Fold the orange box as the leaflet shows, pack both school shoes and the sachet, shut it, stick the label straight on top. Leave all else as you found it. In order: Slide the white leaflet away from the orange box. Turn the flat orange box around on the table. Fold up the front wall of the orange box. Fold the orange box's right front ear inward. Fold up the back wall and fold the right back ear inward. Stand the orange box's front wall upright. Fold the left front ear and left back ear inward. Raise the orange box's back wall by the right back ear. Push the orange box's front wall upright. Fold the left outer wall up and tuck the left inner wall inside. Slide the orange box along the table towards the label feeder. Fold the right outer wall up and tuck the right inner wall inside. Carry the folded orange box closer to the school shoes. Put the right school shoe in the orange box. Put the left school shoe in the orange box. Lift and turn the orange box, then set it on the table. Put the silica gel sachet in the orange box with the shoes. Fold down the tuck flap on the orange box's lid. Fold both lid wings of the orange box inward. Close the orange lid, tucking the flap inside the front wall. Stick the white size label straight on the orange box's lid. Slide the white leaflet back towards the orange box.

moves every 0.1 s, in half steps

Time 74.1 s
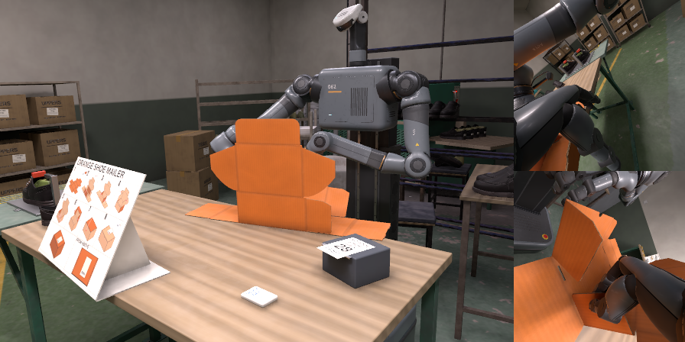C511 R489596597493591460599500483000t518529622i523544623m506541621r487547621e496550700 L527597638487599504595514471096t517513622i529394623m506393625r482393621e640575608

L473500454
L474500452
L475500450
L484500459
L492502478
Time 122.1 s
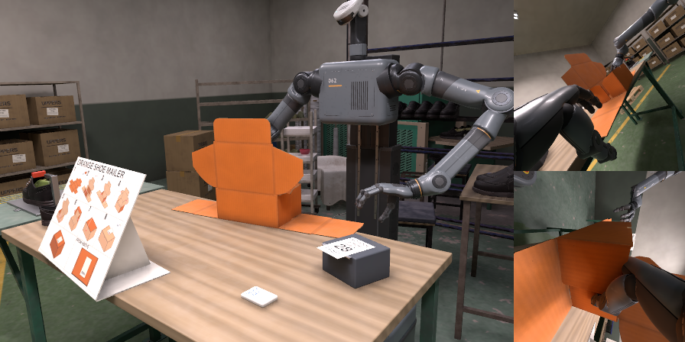C511 R469595610465560428590500456000t518538623i524553624m506552625r487551621e511552726 L592604569440580505580560495076t517500623i528408625m506407624r483407621e698522591

L549548427502498520500
L528558454501500521500
L510580477501508521500
Rt500512496m500493496 L499598494501514521500
L485590503502516520500e409592490
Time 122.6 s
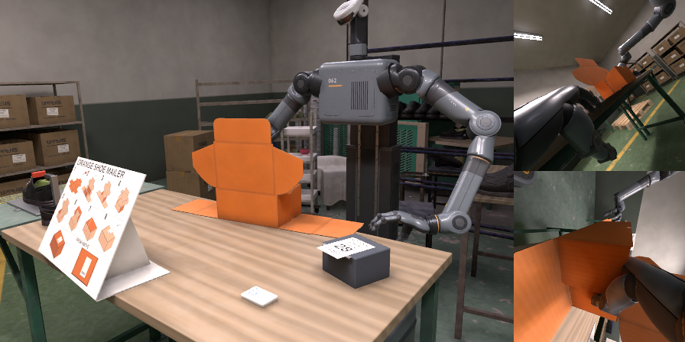C511 R469595610465560428590500456000t517538623i524553624m506552625r487551621e511552726 L597623561425565511565576491076t517500623i528408625m506407624r483407621e686540589

L475570509502514517500e409576493
L478540506501508511500
L490518503
hold
L501500498500500497500
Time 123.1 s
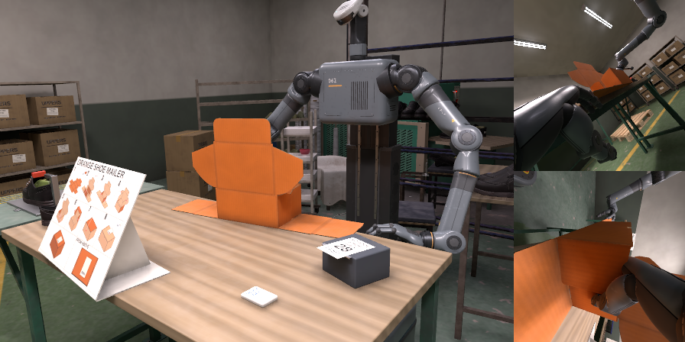C511 R469595610464560428590500456000t517538623i524553624m506552625r487551621e511552726 L593630562421560515559580489076t517500623i528408625m506407624r483407621e672551589

hold
L498500499
L479502507500504503500
R498512499496502502500 L455502516501508506500
R498512499496504502500 L448486518502508504500
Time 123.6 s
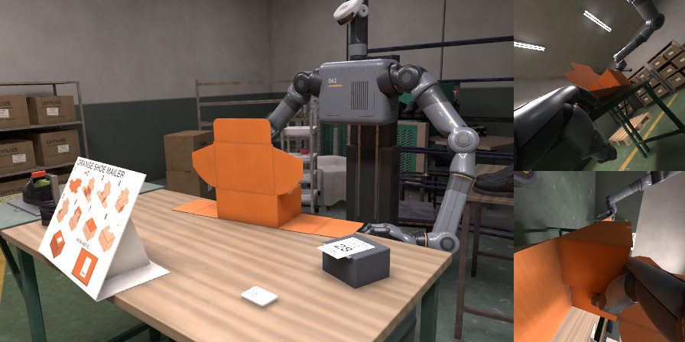C511 R469595610464560429589500455000t517538623i524553624m506552625r487551621e511552726 L587630564421558519556582487076t517500623i528408625m506407624r483407621e669552588

R498510499494504501500 L459464516500506503500
R498510499494504501500 L469434507498506499500
R500510497496504502500 L475408496499506494500
L475392496499506492500
R498510499 L474390505497506490500
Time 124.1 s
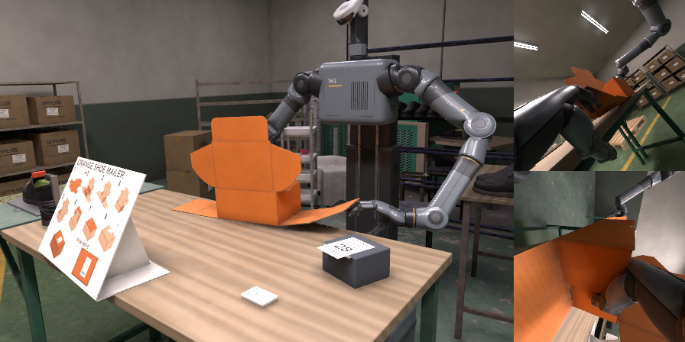C511 R469595610462559429588500453000t517538623i524554624m506551625r487550620e513552727 L580608565425562522559579483075t517500623i528408625m506407624r483407621e679541584

L463392512496506492500
L455400518498506493500
L445406525499506492500m500499500e510448475
L433412531497504490500e498458473
L422424535496506492500
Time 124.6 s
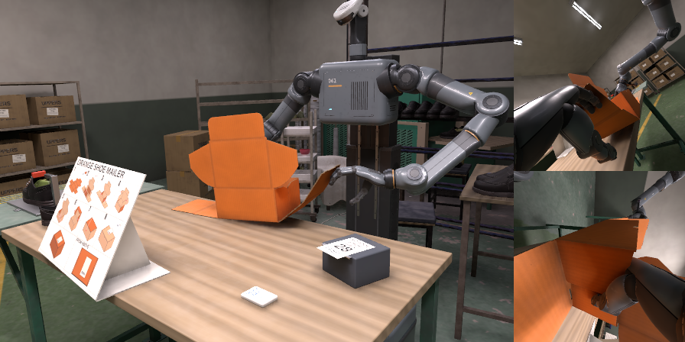C511 R469595610462559429588500453000t517538623i524554625m506551625r487549619e513552727 L565583572432569524565572478075t517500623i528408625m506407624r483407621e684525577

Rt500512496i500494497r500499500 L415432541496506492500
L410448544496506489500m500499501
L406462546496506489500
L402476548497508488500i500499500
L401486549495508486500i500498500m500501499
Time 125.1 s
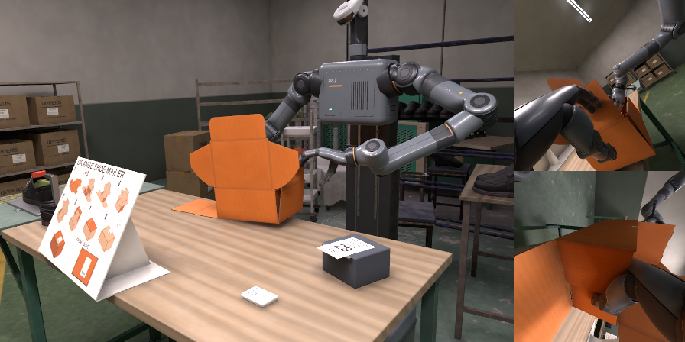C511 R470595610461559429588500452000t517538623i524554624m506551625r487549620e513552727 L541572585441577525571564471076t517500623i528408625m506406625r483407621e670525567

R496508499 L427494535495504491500
L468498515
L496500502500500500500
R500508497
hold
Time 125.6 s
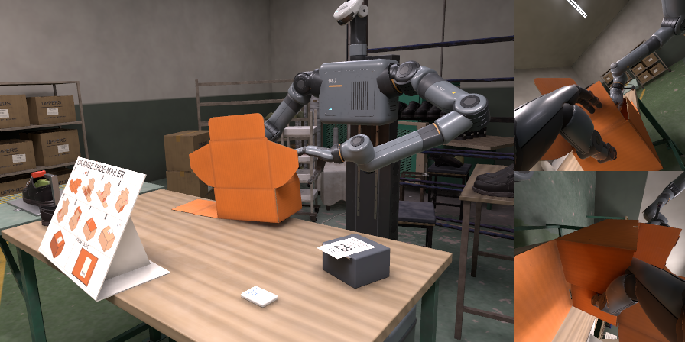C511 R470595610461559429588500452000t517538623i524554624m506551625r487549620e513552727 L534572588444579525572562469075t517500623i528408625m506407624r483407621e661525563

hold
L489518501498502496500
R497510498 L479536501496504492500i500498499
R496510499 L462540506494506488500
L450540509492506484500i500499500
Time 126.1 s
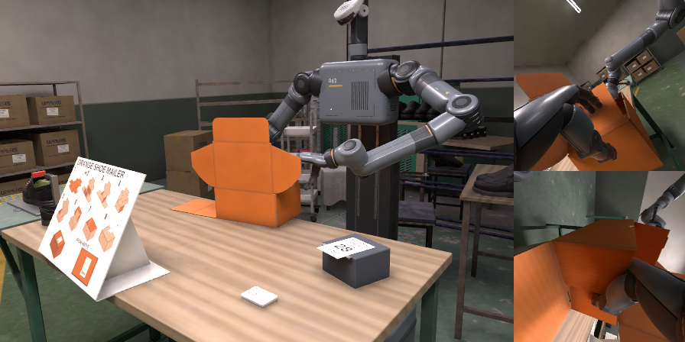C511 R470595610461559429588500452000t517538623i524554624m506551625r487549620e513553727 L529579589449583524575556464076t517500623i528407624m506407624r483407621e654525561

R494510501 L442544506490506480500
L444548497486506472500
R494510501497500500500 L452552496481510462500i500501500m500499501
L463554499476512453500
L476550504471510447500
